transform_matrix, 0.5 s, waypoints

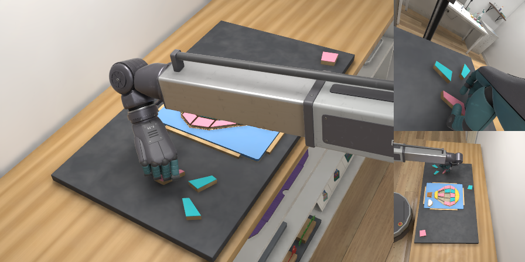R 699 -4 42, -1 0 -100, -73 68 1, 7, tips 18 29 104, 18 66 105, 7 36 87, -9 31 78, -18 32 70. Base. Camera 290 603 830, 35 -65 -68, -91 -40 -8
matrix: -0.682 -0.732 -0.006 0.699 -0.732 0.682 0.002 -0.004 0.003 0.006 -1.000 0.042; gripper: 0.007; thumb: 0.018 0.029 0.104; index: 0.018 0.066 0.105; middle: 0.007 0.036 0.087; ring: -0.009 0.031 0.078; little: -0.018 0.032 0.070
base: 0.000 0.000 0.000

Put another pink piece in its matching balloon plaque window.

matrix: -0.684 -0.730 -0.006 0.698 -0.730 0.684 0.003 -0.006 0.002 0.007 -1.000 0.026; thumb: 0.017 0.029 0.103; ring: -0.008 0.032 0.077; little: -0.018 0.032 0.071
